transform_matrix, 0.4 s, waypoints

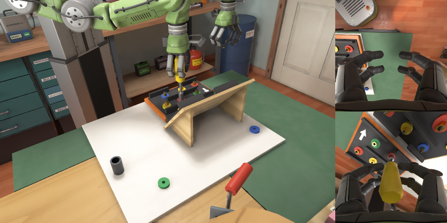R 434 -50 150, 0 0 -100, 20 -98 0, 26, tips 18 -21 131, 18 21 131, -18 21 131, -18 -21 131. L 507 242 157, 0 0 -100, 51 86 0, 30, tips 18 23 131, 18 -23 131, -18 -22 130, -18 23 131. Base. Camera 778 -715 529, -43 69 -59, 88 48 -7
right matrix: 0.980 0.197 -0.002 0.434 0.197 -0.980 0.002 -0.050 -0.001 -0.003 -1.000 0.150; gripper: 0.026; thumb: 0.018 -0.021 0.131; index: 0.018 0.021 0.131; middle: -0.018 0.021 0.131; ring: -0.018 -0.021 0.131
left matrix: -0.862 0.508 0.001 0.507 0.508 0.862 -0.003 0.242 -0.002 -0.002 -1.000 0.157; gripper: 0.030; thumb: 0.018 0.023 0.131; index: 0.018 -0.023 0.131; middle: -0.018 -0.022 0.130; ring: -0.018 0.023 0.131
base: 0.000 0.000 0.000

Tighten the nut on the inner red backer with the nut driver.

right matrix: 0.971 0.239 -0.004 0.433 0.239 -0.971 0.001 -0.051 -0.003 -0.002 -1.000 0.150; gripper: 0.020; thumb: 0.018 -0.016 0.131; index: 0.018 0.016 0.131; middle: -0.018 0.016 0.131; ring: -0.018 -0.016 0.131
left matrix: -0.861 0.508 0.000 0.507 0.508 0.861 -0.002 0.242 -0.001 -0.002 -1.000 0.157; middle: -0.018 -0.023 0.131
